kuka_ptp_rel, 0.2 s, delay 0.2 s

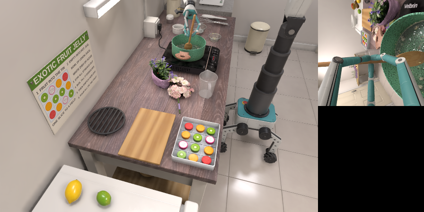R joints 58 14 -61 80 107 -58 154, 570 249 210, -18 90 -40, -43 -44 -79, 5, tips 0 -6 198, 5 1 198, -14 8 200. Torso joints 501. Base. Camera 412 1464 808, 20 -69 -69, -96 -27 0

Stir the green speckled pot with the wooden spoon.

GRIP(0.0)
